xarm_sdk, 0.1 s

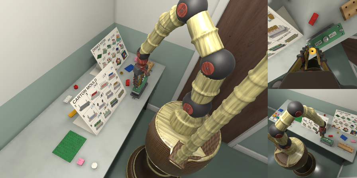R 437 -166 144, 0 -1 -100, -35 -94 1, 27. Base. Camera 79 556 993, 31 -58 -75, -81 -57 11
arm.set_servo_cartesian([437.4, -166.1, 144.1, 179.3, -0.2, -20.7])
arm.set_gripper_position(173)
base.move(0.0, 0.0, 0.0)

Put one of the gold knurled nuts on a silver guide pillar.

arm.set_servo_cartesian([437.7, -164.1, 135.5, 180.0, 0.1, -9.2])
arm.set_gripper_position(0)
base.move(-0.1, -0.2, 0.0)
